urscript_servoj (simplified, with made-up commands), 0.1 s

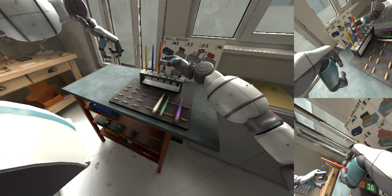R joints 108 3 -72 77 128 -28 38, 696 439 188, -64 77 3, 76 64 -11, 0, tips 24 43 133, 27 70 135, 9 56 80. L joints 97 112 -49 108 111 -62 -10, 522 652 188, -1 -1 -100, -98 17 1, 9, tips 24 -37 133, 27 -78 135, 9 -54 93. Torso joints 270. Camera 240 61 388, 53 55 -64, 72 -69 0
right: servoj([1.8857, 0.0476, -1.2492, 1.3453, 2.2319, -0.4854, 0.6607])
right: rq_move(255)
right: set_thumb([0.024, 0.043, 0.133])
right: set_index([0.027, 0.070, 0.135])
right: set_middle([0.009, 0.056, 0.080])
left: servoj([1.6847, 1.9607, -0.8563, 1.8832, 1.9408, -1.0886, -0.1817])
left: rq_move(237)
left: set_thumb([0.024, -0.037, 0.133])
left: set_index([0.027, -0.078, 0.135])
left: set_middle([0.009, -0.054, 0.093])
set_torso([0.270])

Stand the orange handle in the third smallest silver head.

right: servoj([1.8824, 0.0475, -1.2487, 1.3449, 2.2309, -0.4860, 0.6582])
right: set_thumb([0.025, 0.045, 0.132])
right: set_index([0.027, 0.068, 0.134])
right: set_middle([0.009, 0.055, 0.081])
left: rq_move(236)
